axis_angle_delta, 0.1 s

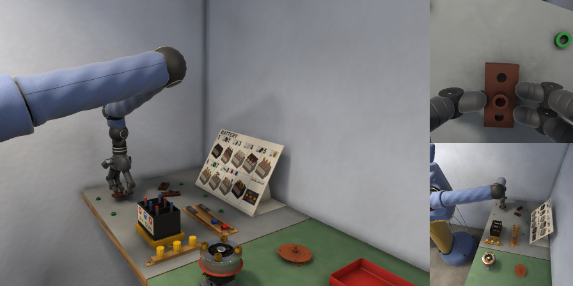R 702 76 31, 0 -1 -100, 5 100 -1, 31, tips 0 -28 159, 15 25 160, -15 25 160. Base. Camera -54 -1042 558, 76 61 -23, 63 -78 1

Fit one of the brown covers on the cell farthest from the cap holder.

position: -0.3 -1.1 0.5; rotation: 0.05 0.08 -1.00 0.8; gripper: 1.6; thumb: 0.0 0.2 -0.1; index: 0.0 -0.2 -0.1; middle: 0.0 -0.1 -0.1
base: 0.0 0.0 0.0
